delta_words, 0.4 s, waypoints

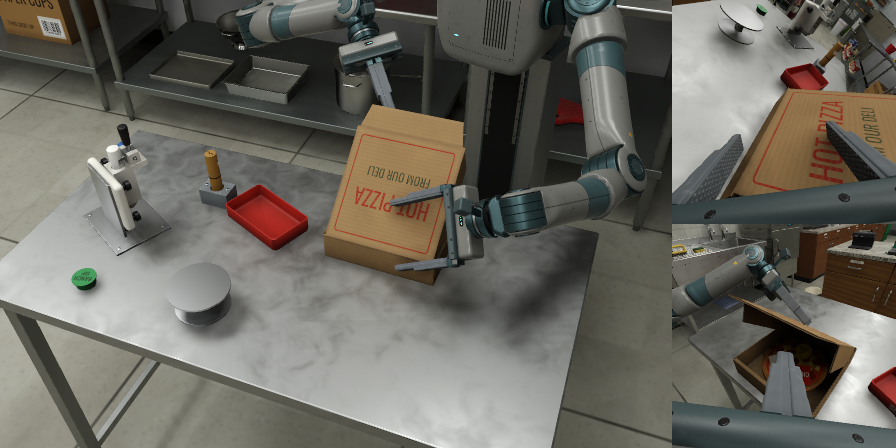R 73 822 1261, 25 47 -84, -97 14 -21, 0. L 80 935 996, -76 52 38, -3 -62 78, 115. Base. Camera 1030, -3 67 74, 100 5 0

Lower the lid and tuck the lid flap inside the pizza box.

R right 91 up 4 near 32 tipnear 3 ccw 17 tipright 4 open 1 L right 2 down 3 away 3 tipnear 3 tipleft 1 B500500500
